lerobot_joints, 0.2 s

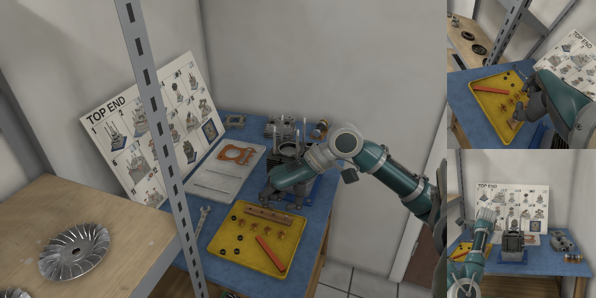R joints -20 33 38 131 73 -79 -24, 370 -299 887, 18 16 -97, 86 46 23, 15, tips 17 25 107, 17 67 108, 6 44 74, -10 40 66, -21 39 60. Torso joints 655. Base. Camera 206 216 1443, 41 -72 -57, -90 -43 -10
{"j1.pos": -20.1, "j2.pos": 32.8, "j3.pos": 38.3, "j4.pos": 130.8, "j5.pos": 73.3, "j6.pos": -79.4, "j7.pos": -24.4, "grip.pos": 15, "thumb_x.pos": 17.0, "thumb_y.pos": 25.5, "thumb_z.pos": 106.5, "index_x.pos": 17.2, "index_y.pos": 66.7, "index_z.pos": 108.1, "middle_x.pos": 6.1, "middle_y.pos": 43.7, "middle_z.pos": 74.2, "ring_x.pos": -9.7, "ring_y.pos": 40.4, "ring_z.pos": 66.4, "little_x.pos": -21.2, "little_y.pos": 38.8, "little_z.pos": 59.7, "t1.pos": 655.2, "forward.pos": 0.0, "left.pos": 0.0, "turn_left.pos": 0.0}

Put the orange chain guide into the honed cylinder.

{"j1.pos": -13.4, "j2.pos": 38.7, "j3.pos": 24.1, "j4.pos": 124.1, "j5.pos": 76.1, "j6.pos": -81.6, "j7.pos": -31.0, "grip.pos": 10, "thumb_x.pos": 17.5, "thumb_y.pos": 28.9, "thumb_z.pos": 106.6, "index_x.pos": 18.1, "index_y.pos": 63.7, "index_z.pos": 108.1, "middle_x.pos": 6.1, "middle_y.pos": 43.8, "middle_z.pos": 74.2, "ring_x.pos": -9.7, "ring_y.pos": 40.4, "ring_z.pos": 66.6, "little_x.pos": -20.9, "little_y.pos": 38.8, "little_z.pos": 59.7, "t1.pos": 655.8, "forward.pos": -0.2, "left.pos": 0.1, "turn_left.pos": 0.0}
